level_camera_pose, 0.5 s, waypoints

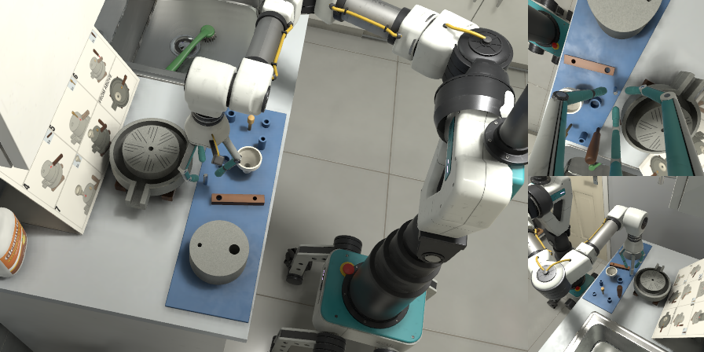R -5 1057 596, 0 100 0, -97 0 23, 41, tips 0 -27 200, 24 13 200, -23 13 200. Base. Camera 1932, 10 87 48, 99 -11 0
R499764399500600500403500523041t500500500i500500500m500500500 B500500500

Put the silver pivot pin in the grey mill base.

R499766399500600500403500523041t500501500
